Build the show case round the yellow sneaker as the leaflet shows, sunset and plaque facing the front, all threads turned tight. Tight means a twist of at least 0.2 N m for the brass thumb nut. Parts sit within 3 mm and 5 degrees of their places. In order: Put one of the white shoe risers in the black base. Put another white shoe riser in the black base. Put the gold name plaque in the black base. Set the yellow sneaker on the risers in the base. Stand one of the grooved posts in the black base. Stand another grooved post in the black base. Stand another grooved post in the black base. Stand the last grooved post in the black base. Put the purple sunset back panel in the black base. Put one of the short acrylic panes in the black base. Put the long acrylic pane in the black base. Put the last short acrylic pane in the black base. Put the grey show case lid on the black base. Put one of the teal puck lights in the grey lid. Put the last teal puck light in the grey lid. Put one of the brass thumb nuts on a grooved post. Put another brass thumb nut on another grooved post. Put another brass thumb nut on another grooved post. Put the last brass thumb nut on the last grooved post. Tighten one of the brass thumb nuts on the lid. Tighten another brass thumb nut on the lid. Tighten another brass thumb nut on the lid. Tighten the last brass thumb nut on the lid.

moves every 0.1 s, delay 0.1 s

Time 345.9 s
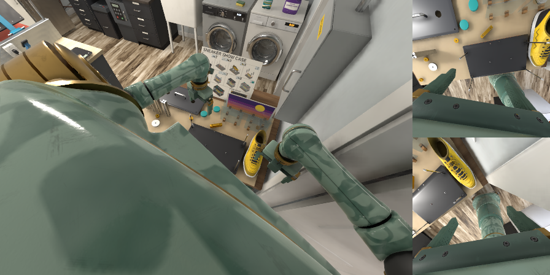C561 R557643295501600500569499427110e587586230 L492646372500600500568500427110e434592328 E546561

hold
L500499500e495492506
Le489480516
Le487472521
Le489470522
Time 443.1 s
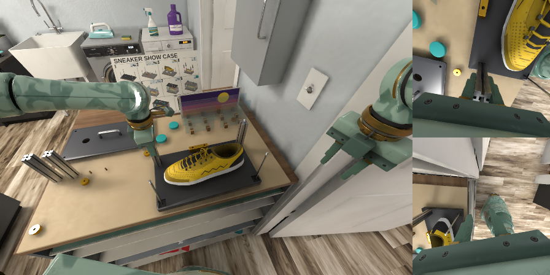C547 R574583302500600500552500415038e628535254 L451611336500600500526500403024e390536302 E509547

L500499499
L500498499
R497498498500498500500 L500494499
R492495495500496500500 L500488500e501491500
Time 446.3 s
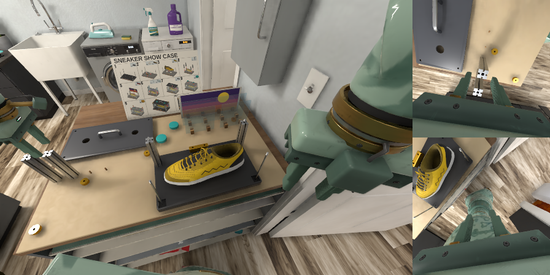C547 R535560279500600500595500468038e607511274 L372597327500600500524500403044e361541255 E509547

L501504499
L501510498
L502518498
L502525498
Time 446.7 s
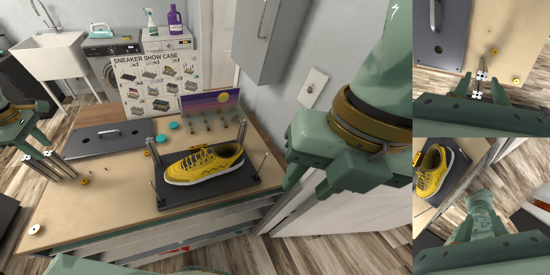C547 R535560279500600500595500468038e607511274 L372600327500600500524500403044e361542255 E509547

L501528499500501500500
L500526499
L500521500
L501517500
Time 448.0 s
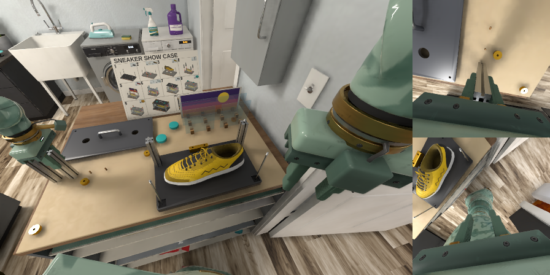C547 R535560279500600500595500468038e607511274 L373616326500600500523500403024e362542257 E509547

L501486500
L505475499500503500500
L511466499500506500500
L525465499500509500500
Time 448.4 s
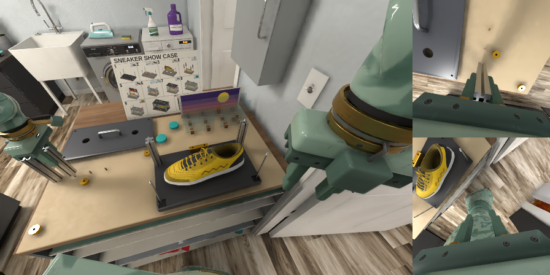C547 R535560279500600500595500468038e608511274 L374608326500600500520500402024e361542256 E509547

L540469498500512500500
L549476498499514500500
L553482499499514499500
L555486499500514499500
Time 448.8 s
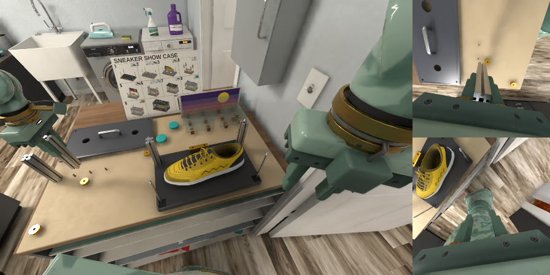C547 R535560279500600500595500468038e607511275 L391596326499600500502500400024e362540261 E509547

L555487498500514500500
L555487497500514500500e511488530
L555488497500514499500e514486532
L555488498500513499500e517485534
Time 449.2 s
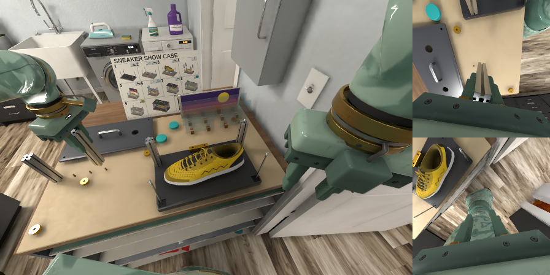C547 R535561279500600500595500468038e607512275 L415591325499600501482500402024e367536273 E509547

Re500500499 L555488498499513499500e521485536
L555488498500514499500e525484536
L554488498500514499500
L555487497500513499500
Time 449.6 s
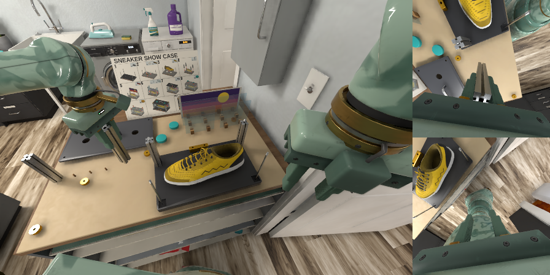C547 R535560279500600500595500468038e607511274 L438585324500600500462500407024e378528288 E509547

L555487497500513500500
L555488498500514500500
L555488499500514499500
L555488498500514499500
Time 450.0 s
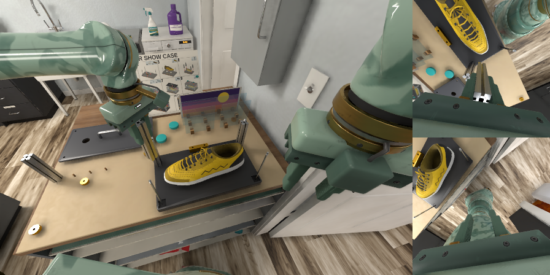C547 R535560279500600500595500468038e607511274 L459581323499600500446500416024e391523300 E509547

L554487497500513499500
L555487497500513499500
L555488498500514499500
L555488498500514499500
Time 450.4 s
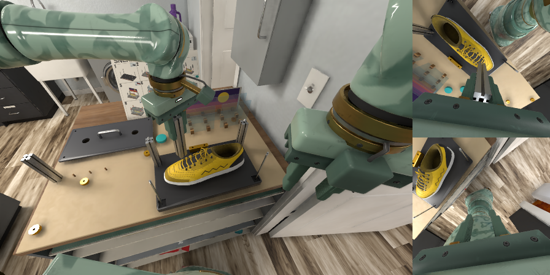C547 R535560279500600500595500468038e607511274 L482575322499600500430499428024e411518310 E509547

L554488498500513499500
L554487498501513499500
L554488498501514499500
L554488498500514499500
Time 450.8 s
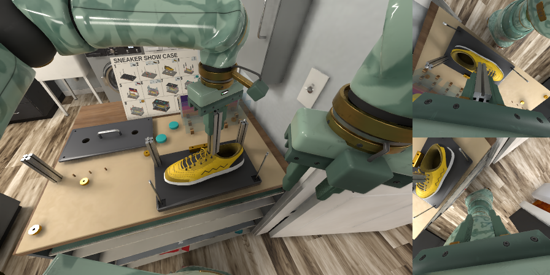C547 R535560279500600500595500468038e607511274 L506570321499600500417499444024e434515314 E509547

L554488498500513499500
L553489498501513499500
L548492499501512499500
L540499499500510499500
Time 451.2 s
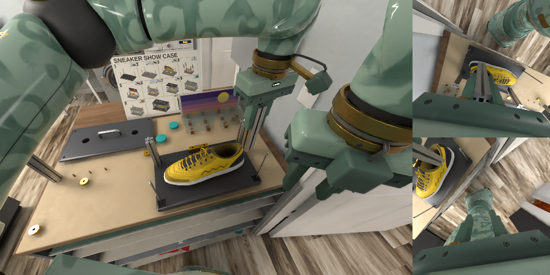C547 R535560279500600500595500468038e607511274 L529566320499600500408499462024e457516311 E509547

L530505499500508499500
L517509500501505499500
L507510501501503499500
L501507501
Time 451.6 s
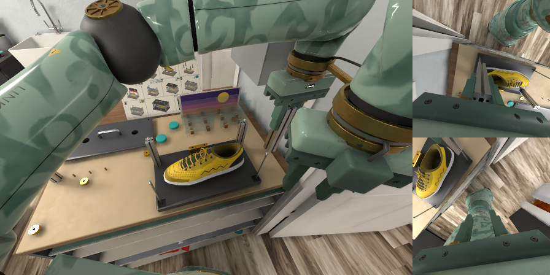C547 R535560279500600500595500468038e607511274 L542567320500600500404500473024e471519308 E509547

L500503500500500500500
hold
hold
hold
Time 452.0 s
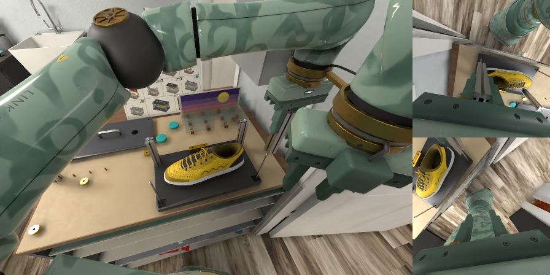C547 R535560279500600500595500468038e607511274 L543569320500600500403500474024e471521308 E509547

L499500500
L499502501
L499503502
L499504502
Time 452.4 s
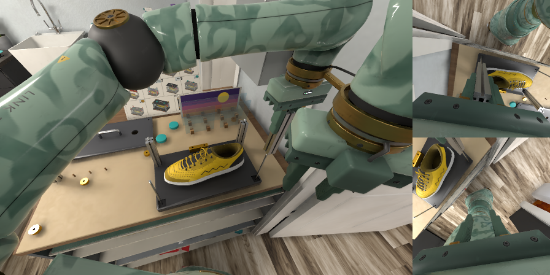C547 R535560279500600500595500468038e607511274 L543570320500600500403500474024e471522308 E509547

L499504501
L500504500
L500503499
L500503499
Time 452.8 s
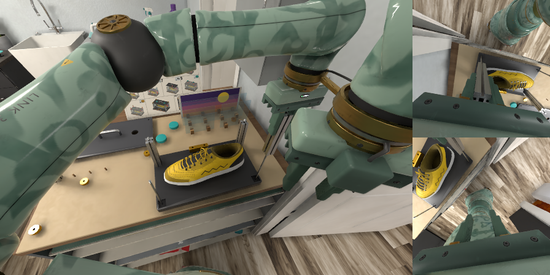C547 R535560279500600500595500468038e607511274 L543572321500600500403500474024e471523308 E509547

L500504499
hold
hold
L499499500
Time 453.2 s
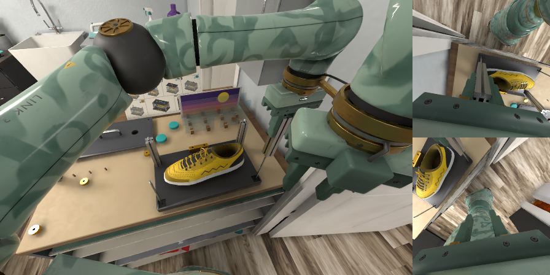C547 R535560279500600500595500468038e607511274 L542573321500600500403500474024e471524309 E509547

hold
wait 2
L500504499
L500510499
L500519500
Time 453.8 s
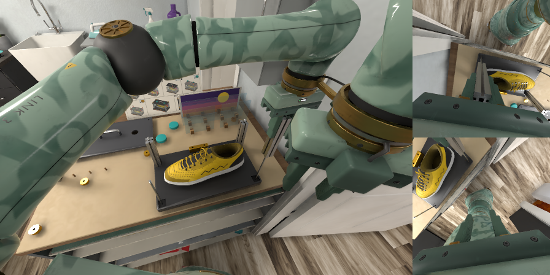C547 R535560279500600500595500468038e607511274 L542576320500600500403500474024e471525309 E509547

L500527500
L500534500
L499539499e500520503
L499540499e500521502
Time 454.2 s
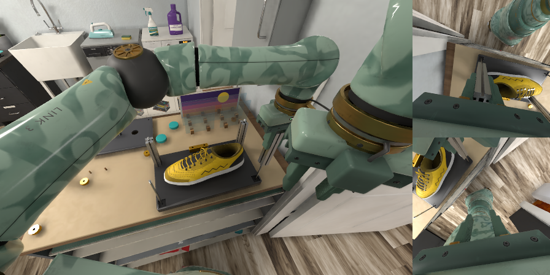C547 R535560279500600500595500468038e607511274 L542590321500600500403500474024e471533310 E509547

L500538500
L500534500
L499529500
L499523500
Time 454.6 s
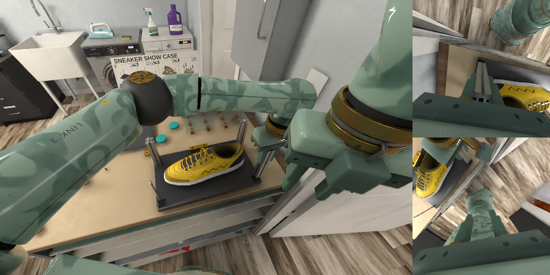C547 R535561279500600500595500468038e607511274 L543604321500600500403500474024e471541311 E509547

L499518500
L499513500
L499509500
L499504500
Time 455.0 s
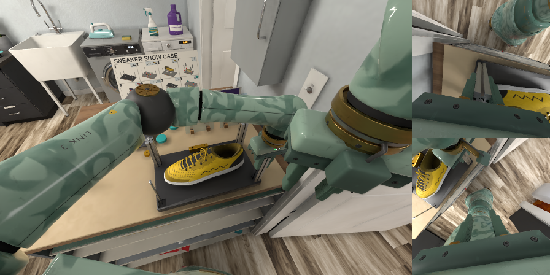C547 R535561279500600500595500468038e607511274 L542612321500600500403500474024e471547310 E509547

hold
hold
L499500500
L499499500500500500514
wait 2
